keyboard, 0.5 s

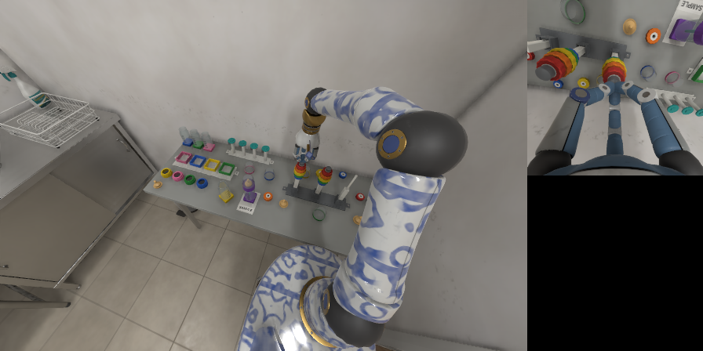R 160 537 483, 0 100 0, -79 0 61, 0, tips 0 -8 147, 6 3 147, -7 3 147. Base. Camera 1593, 0 80 59, 100 0 0

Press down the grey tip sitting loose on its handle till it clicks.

> f16 thumb 0 2 -1 index -4 -2 -2 middle 3 -2 -2
